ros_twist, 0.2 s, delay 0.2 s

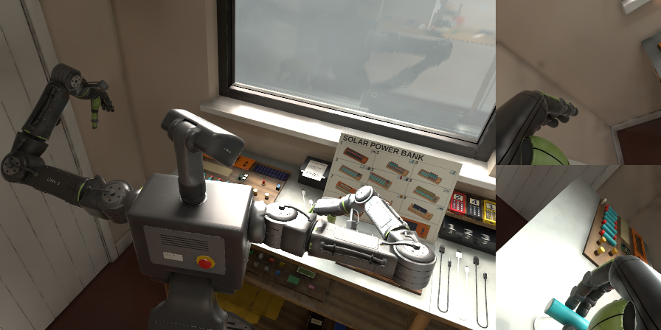R 281 -348 75, 11 11 -99, 27 95 13, 13, tips 15 32 124, 24 60 125, 7 60 125, -10 43 56, -22 41 51. L 400 445 338, 0 0 -100, -100 0 0, 96, tips 15 12 123, 21 -106 124, 4 -106 125, -13 -107 122, -28 -104 102. Base. Camera -607 -230 1006, 78 12 -62, 17 -98 3

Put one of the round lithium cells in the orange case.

right_twist: {linear: {x: -0.096, y: -0.215, z: -0.040}, angular: {x: 0.00, y: 0.00, z: 0.00}}
right_gripper: {position: 0.000}
right_thumb: {thumb_x: 0.000, thumb_y: 0.000, thumb_z: 0.000}
right_index: {index_x: 0.000, index_y: 0.000, index_z: 0.000}
right_middle: {middle_x: 0.000, middle_y: 0.000, middle_z: 0.000}
right_ring: {ring_x: 0.000, ring_y: 0.000, ring_z: 0.000}
right_little: {little_x: 0.000, little_y: 0.000, little_z: 0.000}
left_twist: {linear: {x: -0.002, y: -0.001, z: 0.001}, angular: {x: 0.00, y: 0.00, z: 0.00}}
left_gripper: {position: 0.096}
left_thumb: {thumb_x: 0.000, thumb_y: 0.000, thumb_z: 0.000}
left_index: {index_x: 0.000, index_y: 0.000, index_z: 0.000}
left_middle: {middle_x: 0.000, middle_y: 0.000, middle_z: 0.000}
left_ring: {ring_x: 0.000, ring_y: 0.000, ring_z: 0.000}
left_little: {little_x: 0.000, little_y: 0.000, little_z: 0.000}
cmd_vel: {linear: {x: 0.000, y: 0.000}, angular: {z: 0.00}}
